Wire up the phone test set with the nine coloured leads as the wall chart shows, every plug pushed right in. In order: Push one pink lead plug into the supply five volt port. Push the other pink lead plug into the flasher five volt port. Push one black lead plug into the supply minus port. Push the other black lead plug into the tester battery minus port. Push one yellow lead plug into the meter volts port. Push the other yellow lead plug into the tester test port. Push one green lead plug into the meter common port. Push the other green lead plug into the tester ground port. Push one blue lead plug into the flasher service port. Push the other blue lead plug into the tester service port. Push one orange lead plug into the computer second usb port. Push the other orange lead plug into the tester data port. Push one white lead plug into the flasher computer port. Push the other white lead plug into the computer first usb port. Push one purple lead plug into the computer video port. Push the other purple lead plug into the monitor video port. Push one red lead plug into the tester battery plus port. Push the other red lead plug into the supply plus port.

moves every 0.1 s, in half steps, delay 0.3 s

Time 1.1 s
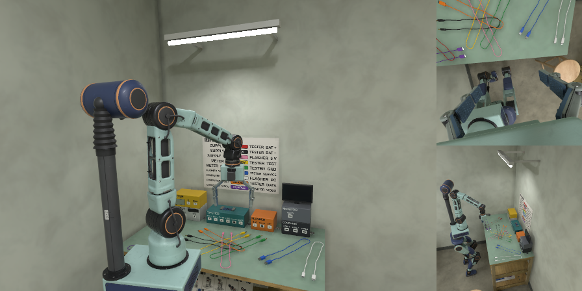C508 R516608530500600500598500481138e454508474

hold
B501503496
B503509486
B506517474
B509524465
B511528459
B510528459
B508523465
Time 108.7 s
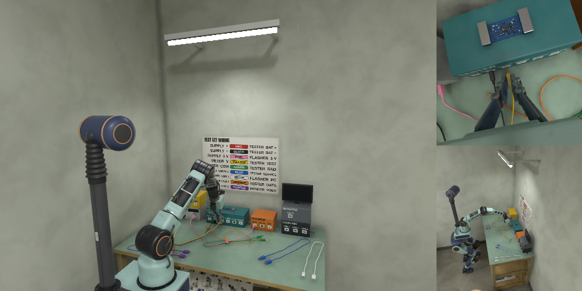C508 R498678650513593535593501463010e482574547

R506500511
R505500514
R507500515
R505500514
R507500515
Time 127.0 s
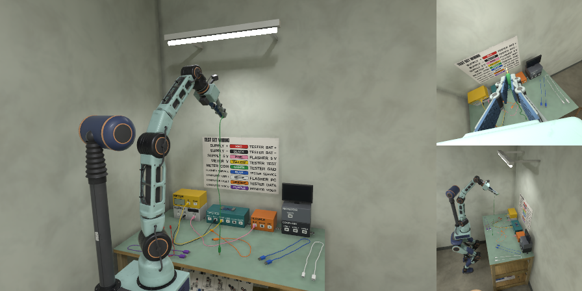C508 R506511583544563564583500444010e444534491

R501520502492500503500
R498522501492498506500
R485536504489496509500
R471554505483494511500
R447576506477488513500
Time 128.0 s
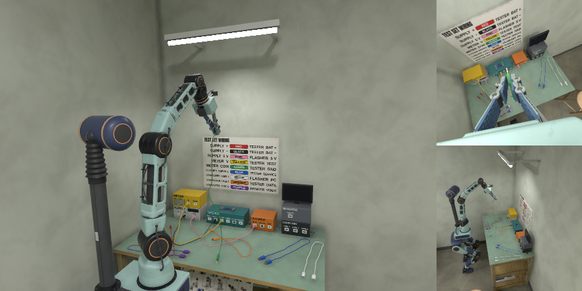C508 R496534585528582550587500451010e444534492

R424606539485480507500
R429602545489480506500
R433602550495482504500
R437604556498486501500
R444604564500488500500e527504525
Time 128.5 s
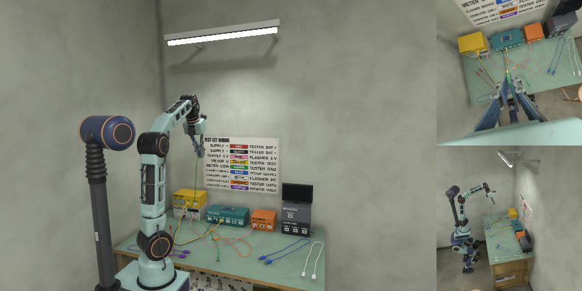C508 R473566594511594533595500469010e443535493

R450606572503492500500e541508536
R461604576507496499500e544512544
R461604581508498501500
R470602585508502501500
R478604588507504499500
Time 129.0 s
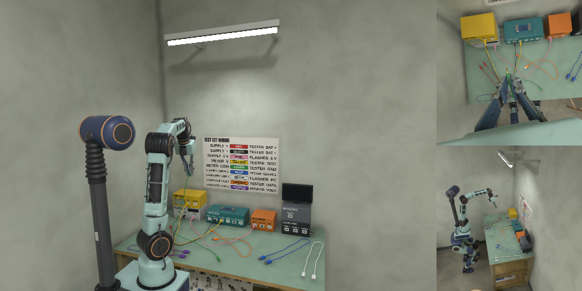C508 R459591609507595532598499479010e449536499

R483604589504506499500
R487604591504510499500
R493602589503512500500
R498600582503512500500
R506596579504514499500
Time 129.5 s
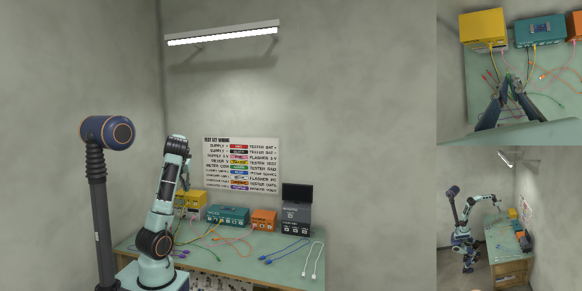C508 R451620631508593535597500478010e459544520

R509592577504514499500
R514572570503510500500
R519554564503508500500e503562556
R521532552
R519518541
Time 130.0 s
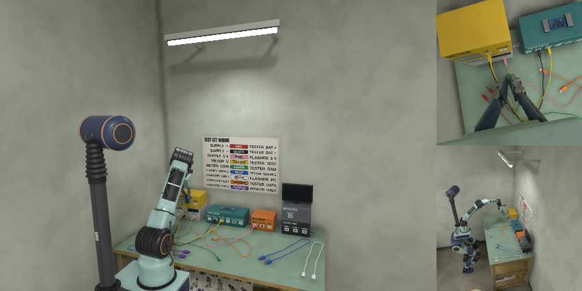C508 R450647653512593535594500467010e460561545

R513506523
R506502508
hold
hold
hold
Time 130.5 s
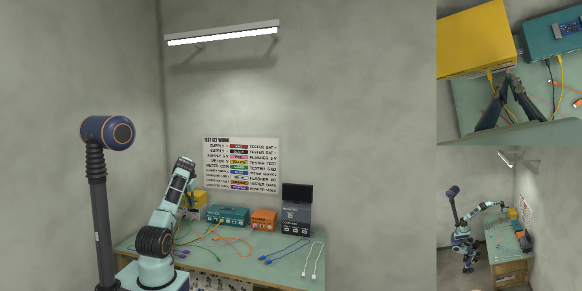C508 R454656665513593535593501463010e460573556

hold
R501500502
R504498505
R506498508
R505500509
R503502510
R503500510
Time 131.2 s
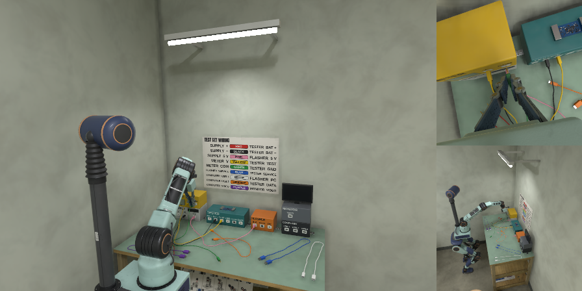C508 R455655666513593536593501463010e460574556

R506498511
R507500512
R508500514
R508500514
R508500514
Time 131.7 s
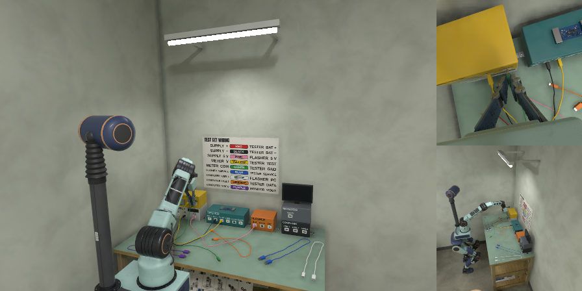C508 R456655668513593535593501463010e460576558

R508500517
R509500518
R510500523
R510500520
R510500520
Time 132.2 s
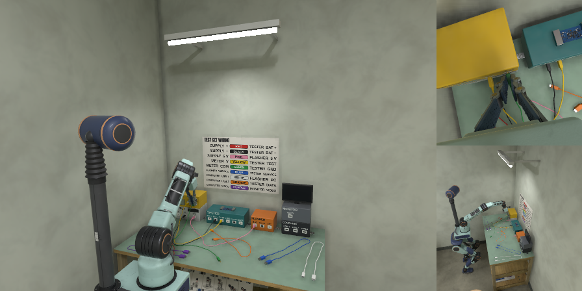C508 R456655670512593534593501463010e459579560

hold
R508500514
R506500511
R505500506
R504500502
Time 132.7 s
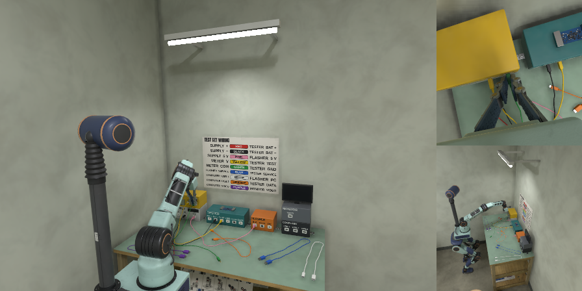C508 R457655671512594533593501463010e458581561

R503500500
R502500499
hold
hold
R502500499500500500510
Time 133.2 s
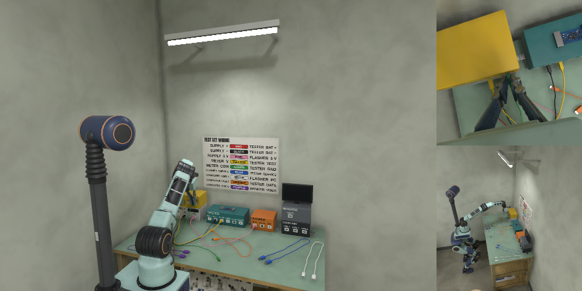C508 R457655671512593535593501463010e459578560

hold
hold
hold
R498490494
R494472482
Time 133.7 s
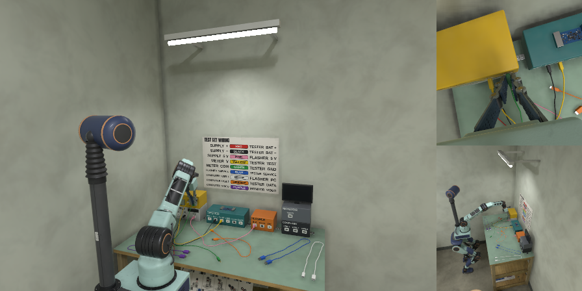C508 R457655670512593535593501463020e459578559

R495458461500510500500
R505460428500530500500
R518476402500548500500
R530500393499562498500e484438444
R539520391497572500500
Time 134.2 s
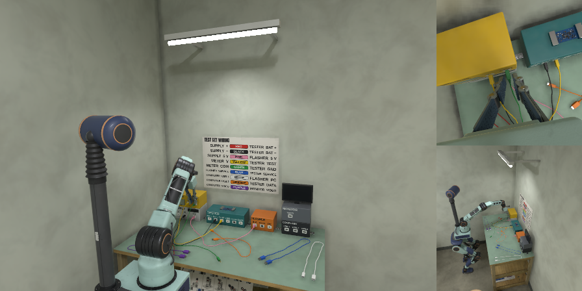C508 R456650666514593535592501461020e459572556

R544526394498574501500
R543524393498574501500
R545524392497574500500
R543526393497574500500
R546526393497574500500
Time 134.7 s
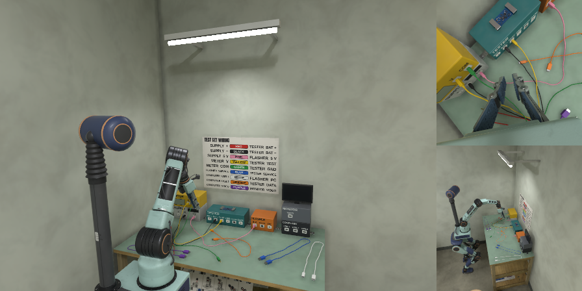C508 R465651636532592521551502414020e454554539

R544526394498574501500
R544524394498574501500
R544524394497574500500e515492486
R546524393497574500500
R549526393498574501500
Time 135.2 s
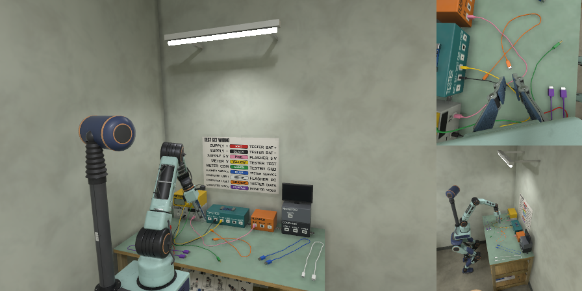C508 R477658607537593496484502401020e452549533

R548524392498574501500
R546526396498570501500
R545532402497566500500
R535538422497552500500
R518544458500528500500
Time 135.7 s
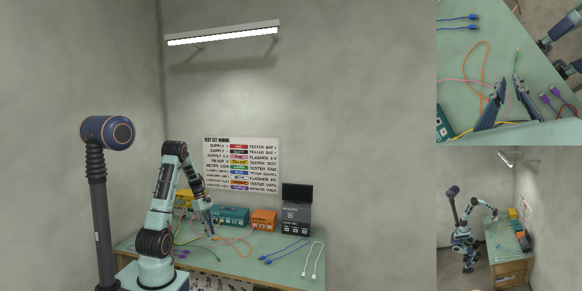C508 R490665578525593473425501434020e457547528

R506538488500510500500
R502520499
hold
hold
hold
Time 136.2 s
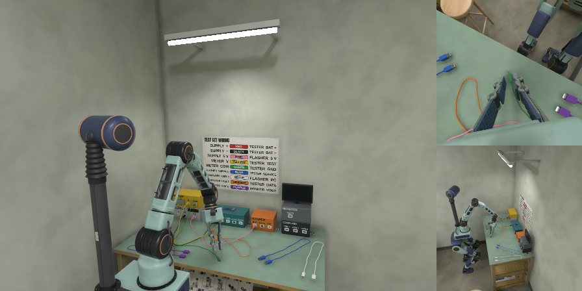C508 R496675564514593466408500461020e461549529

R500526500
R502548499500498500500
R502550499
R500534500e512516516
R498518501e511508507
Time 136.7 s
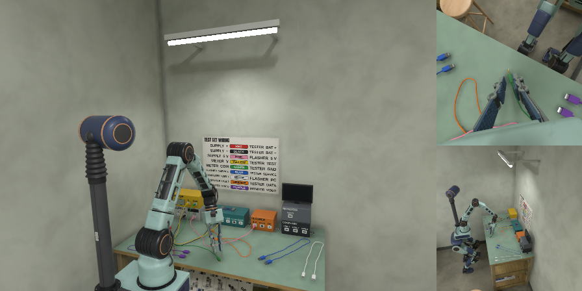C508 R496679564515593466408500461020e462551533

R500506500502500499480
R500500500
R500500500500500500500
hold
hold
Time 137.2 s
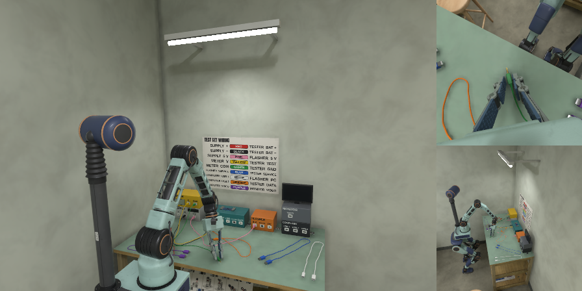C508 R496685564515593466408501461015e464553535

hold
R500496500
R500478500
R500456503500496500500
R500440520500480500500
